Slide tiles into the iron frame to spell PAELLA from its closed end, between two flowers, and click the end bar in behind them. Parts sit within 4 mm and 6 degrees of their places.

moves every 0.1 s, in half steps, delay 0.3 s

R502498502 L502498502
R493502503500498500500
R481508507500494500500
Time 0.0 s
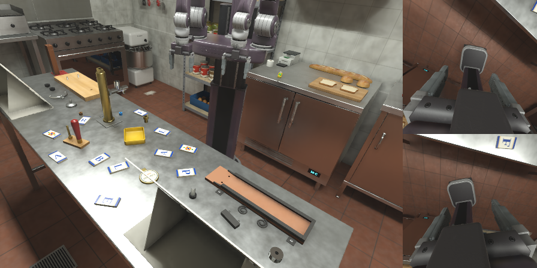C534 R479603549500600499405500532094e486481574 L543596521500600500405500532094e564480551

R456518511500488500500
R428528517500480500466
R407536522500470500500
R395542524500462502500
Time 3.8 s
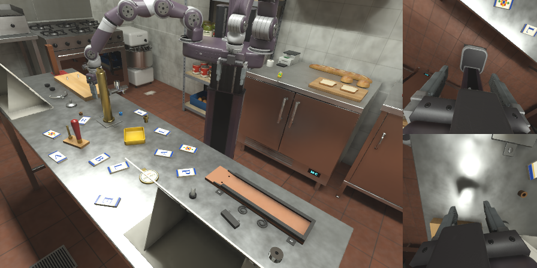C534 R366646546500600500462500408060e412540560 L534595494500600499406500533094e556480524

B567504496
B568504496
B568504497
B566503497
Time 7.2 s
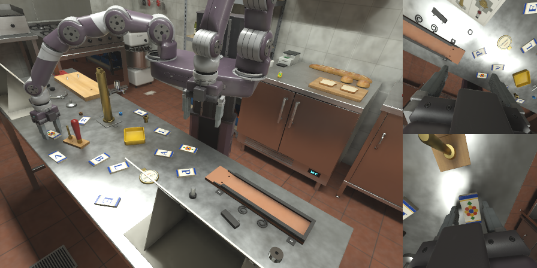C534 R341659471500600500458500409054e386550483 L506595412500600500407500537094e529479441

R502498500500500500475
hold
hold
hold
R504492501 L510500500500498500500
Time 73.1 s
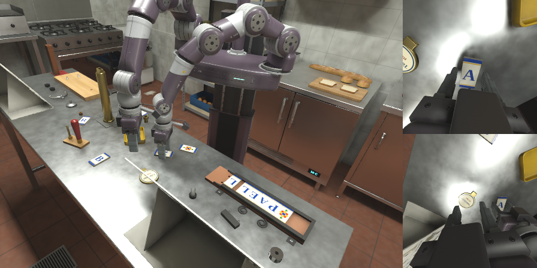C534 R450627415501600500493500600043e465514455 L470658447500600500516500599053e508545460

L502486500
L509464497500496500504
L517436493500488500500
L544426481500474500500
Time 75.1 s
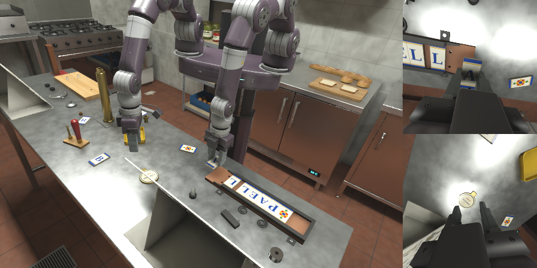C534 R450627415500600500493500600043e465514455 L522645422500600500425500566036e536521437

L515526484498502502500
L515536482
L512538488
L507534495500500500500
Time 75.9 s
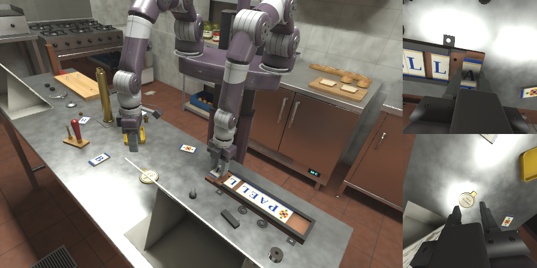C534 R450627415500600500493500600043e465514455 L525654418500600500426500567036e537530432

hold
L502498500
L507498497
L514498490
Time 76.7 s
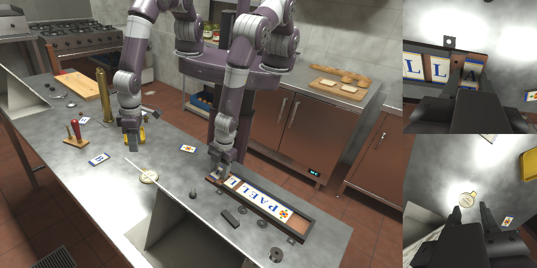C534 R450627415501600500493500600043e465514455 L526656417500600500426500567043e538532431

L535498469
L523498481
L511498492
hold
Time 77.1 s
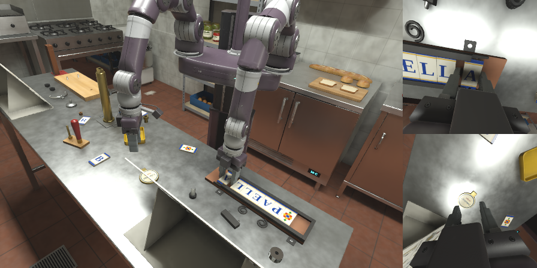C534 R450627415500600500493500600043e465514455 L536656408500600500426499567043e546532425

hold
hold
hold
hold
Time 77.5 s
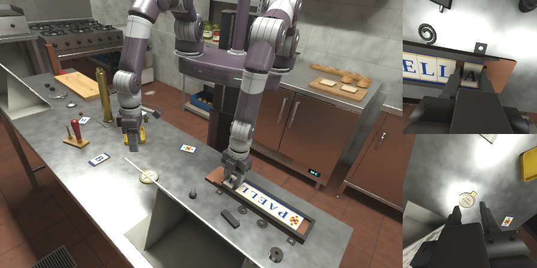C534 R450627415500600500493500600043e465514455 L538656406500600500426500567043e547532424

L499498504
hold
hold
hold
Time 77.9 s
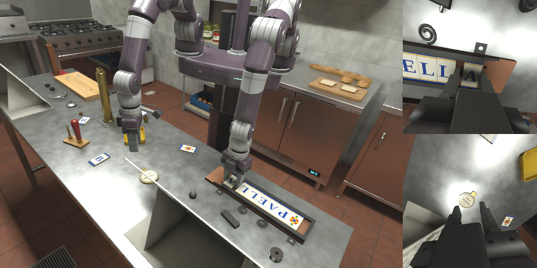C534 R450627415500600500493500600043e465514455 L538656406500600500426500567043e547532424

R510502512500502500500 L502490502
R525506522500504500500 L502478500
R544514541500508500500 L511456492500494500500
R563522561500514500517 L524438476500488500500
R577528573500518502500 L549442447500478500500
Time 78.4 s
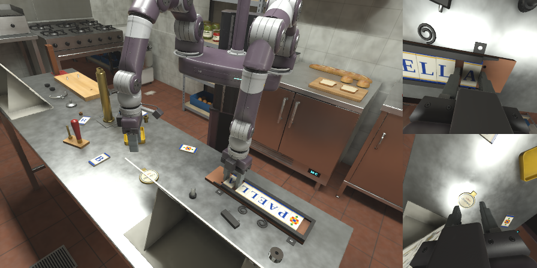C534 R451627417501600500494500600043e466514455 L537655407500600500426500567043e547530425

R583530578500522502500 L573460423500470500500
R585532578500524500500 L586478408500468500500
R585532578500524498500 L586492406500468500500
R582532580500524498500 L576500417500472498500
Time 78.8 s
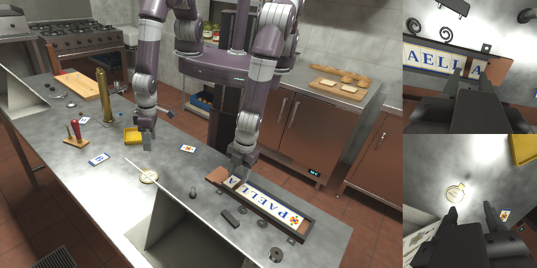C534 R465633429500600500505500600060e474512456 L544644399500600500418500558043e556522422

R578532579500522500500 L561504433498480498500
R568528572500518500500 L544502454498488498500
R556522557500514500500 L527500472498492500500
R540514541 L512500488
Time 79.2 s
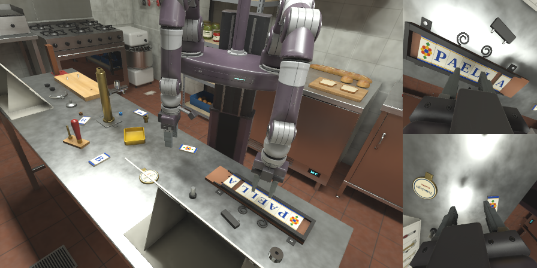C534 R481639443500600500520500598060e482514457 L560642382499600501409499541043e566525417

R524508524500504498500
R511502510
R502500502
L500498502
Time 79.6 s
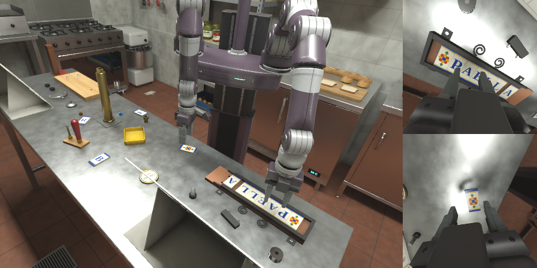C534 R493644456499600500530501595060e493518463 L566643375499600500406499535043e571528414

hold
hold
hold
L497496504
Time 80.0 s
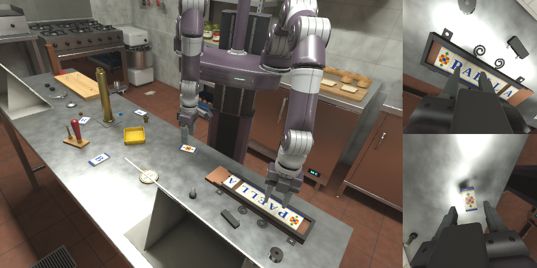C534 R494645456500600500531500595060e494519467 L566643375499600500406500535043e571528414

R498498502
hold
hold
hold
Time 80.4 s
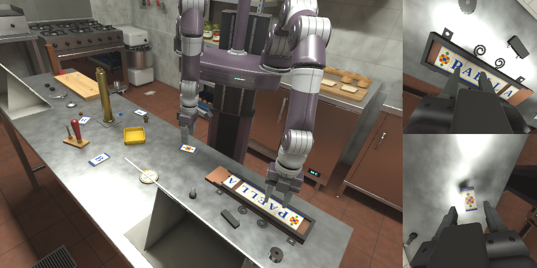C534 R494645457500600500531500595060e494519467 L566643375499600500406500535043e571528414

R502510500500500500494
R502522500
R504538501
R504548501
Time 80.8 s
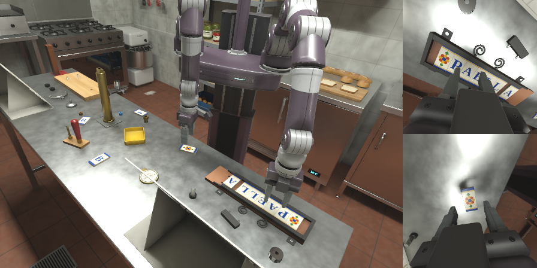C534 R494645456500600500531500595056e493519467 L566643375499600500406500535043e571528414

R502548502
R500540502
R500526502
R500516502
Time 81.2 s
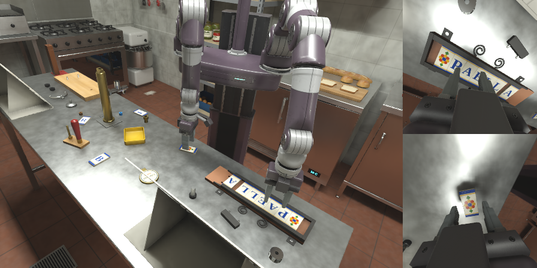C534 R495654456500600500531500595054e494526466 L566643375499600500406500535043e571528414

hold
hold
hold
R499500504500500500475
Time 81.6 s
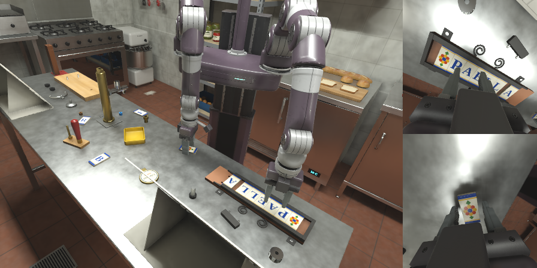C534 R495659456500600500531500595054e494533466 L566643375499600500406500535043e571528414

hold
hold
R500498502
R500494502
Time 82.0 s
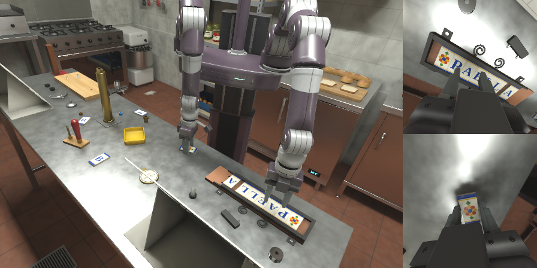C534 R495659456500600500531500595036e494533466 L566643375499600500406500535043e571528414

R500486502
R502466500500496500504
R505442495500490500500
R518434477500472500500
R540442450500446500500
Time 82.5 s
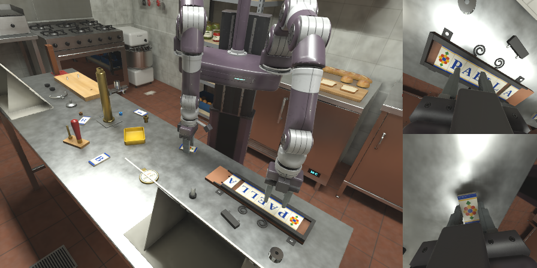C534 R495658456500600500531500595036e495530466 L566643375499600500406500535043e571528414

R558460430502428500500e544468454 Le500502502
R564480419502418500500
R564494415500416498500
R566502419498416498500
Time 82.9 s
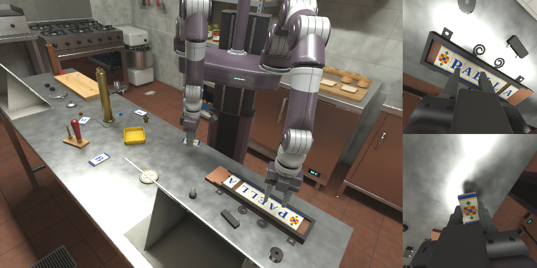C534 R500646451500600499510501599036e498520461 L566643375500600500406500535043e571528414

R561504425498426498500
R553508434498442498500
R540508450498460498500
R525506468498476498500
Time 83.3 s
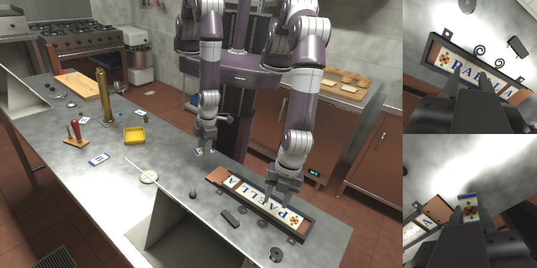C534 R513644433500600501452499588036e507521455 L566643375499600500406500535043e571528414

R513502484500488500500
R505498495
hold
R500498502498502498500
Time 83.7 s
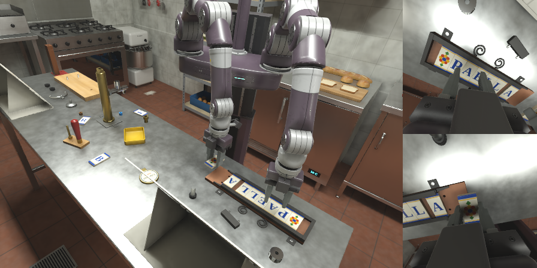C534 R522646422500600500427500568036e512527453 L566643375499600500406500535043e571528414

hold
hold
R497498504
hold
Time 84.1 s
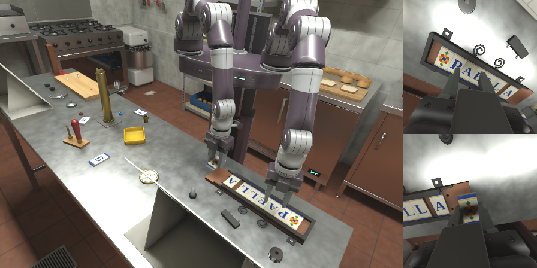C534 R523646421500600500426500567036e512528452 L566643375499600500406500535043e571528414

hold
R497498504
hold
R497498504
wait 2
R502504498
R508510491
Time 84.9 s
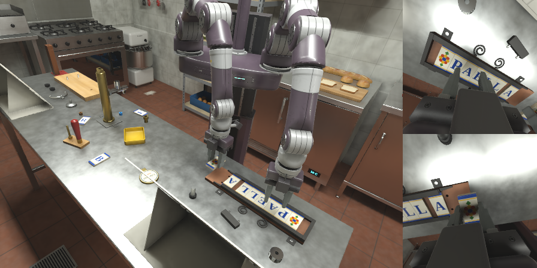C534 R523646421500600500426500567036e512528452 L566643375499600500406499535043e571528414

R512522486500498502500
R515532484
R512534490
R505528495
R500520500
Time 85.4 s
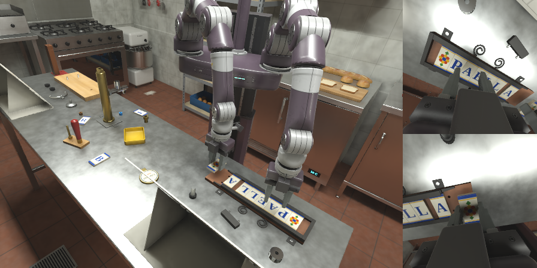C534 R524648419500600501425500567036e513531451 L566643375499600500406500535043e571528414

R500512502498500498510
R499504504500500500507
R499500504500500500500
hold
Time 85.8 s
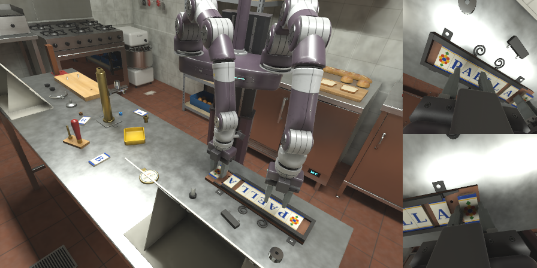C534 R526655417499600500425499566036e514538450 L566643375499600500406499535043e571528414

hold
R498488502
R497480504
R495478505
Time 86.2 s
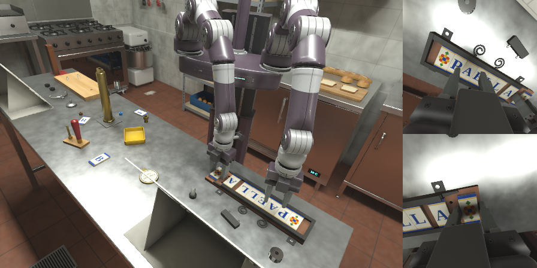C534 R526656417500600500425500566043e514539450 L566643375499600500406499535043e571528414

R492482509500500500460
R486488514500500500460
R476492521500500500477
R472498526
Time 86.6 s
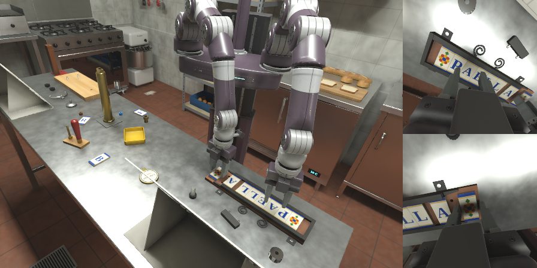C534 R526653417500600500425500566043e514536450 L566643375499600500406499535043e571528414

R474504526
R483512518
R492516509
R500514500
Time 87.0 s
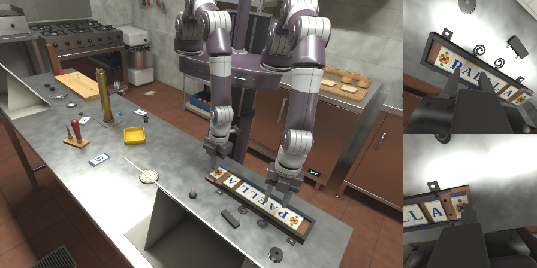C534 R521652421500600500425500566000e512533451 L566643375499600500406499535043e571528414

R505512497
R509506491
R514500490
R521498483
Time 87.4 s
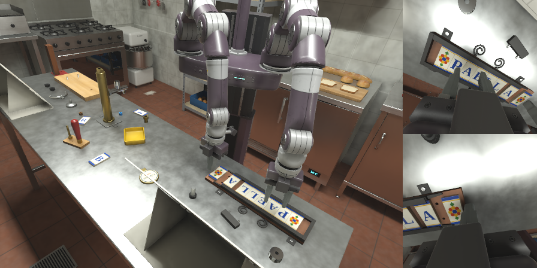C534 R519655423500600500425500566000e511535451 L566643375499600500406499535043e571528414

R528498476
R530500474
R530498474
R526498478
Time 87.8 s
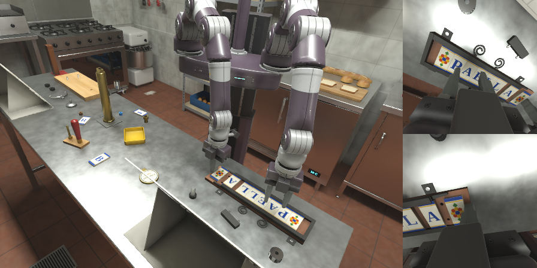C534 R523656420500600500425500566000e513537450 L566643375499600500406500535043e571528414

R523498481
R519498485
R514498490
R509498493
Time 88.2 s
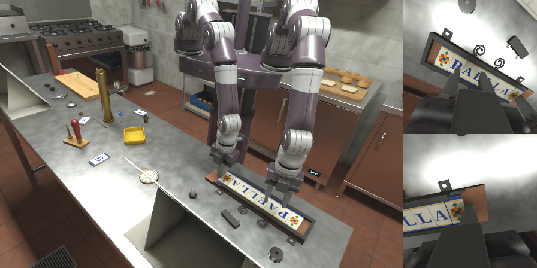C534 R529656414500600501425499566000e516541449 L566643375499600500406500535043e571528414

R507498497
hold
hold
hold
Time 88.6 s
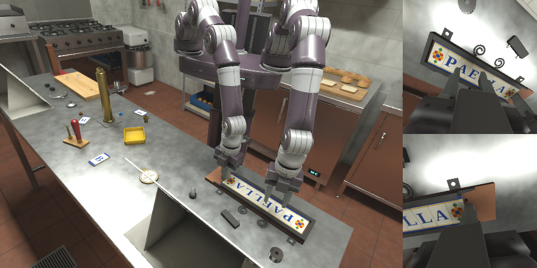C534 R532656411500600501425499566000e517543449 L566643375499600500406500535043e571528414

R498490502 L486498500500504500500
R496478501 L470496497500510500500
R484456501500506500500 L445496491500524500500
R465440503500512500500 L423496488498538500540
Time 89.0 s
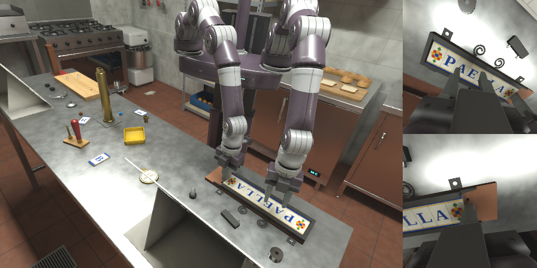C534 R533656411500600500425500566000e518543449 L566643375499600500406499535043e571528414

R429442499500520500500 L407500485498552500540
R395456497500528500500 L403504487500556500525
R377472497500534500500 L411508486500550500500
R373484496500536500500 L425510488500538500500
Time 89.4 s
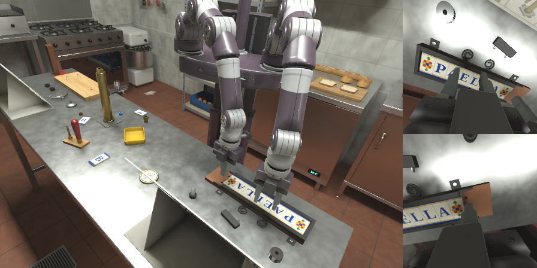C534 R529648411500600500428500569000e515535450 L556643373500600500413500550061e564530414

R375494498502534502500 L449508492500524502500
R379500499502532502500 L470504497500512502500
R392504501502526502500 L488502500498504502500
R409506500500520502500
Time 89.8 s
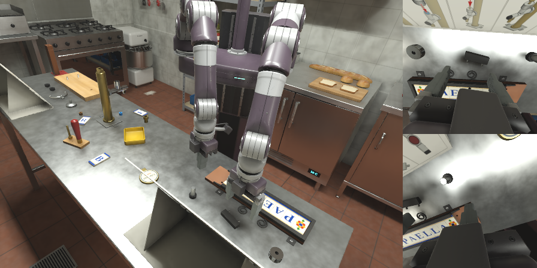C534 R506641409501600500445501584000e500527448 L537644369501600500436500577086e553536414

R435504500500512502500
R460502500500506502500 L500496502500500500500
R482500501
L502498502
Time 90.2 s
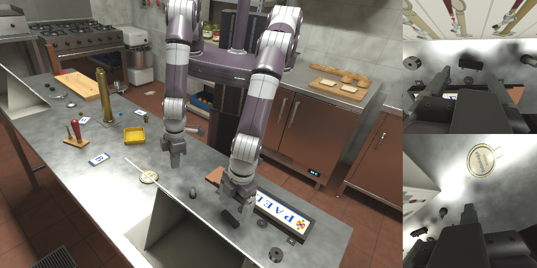C534 R483642409501600500462500593000e485527448 L533645369500600500440500580086e551538414

hold
hold
hold
hold
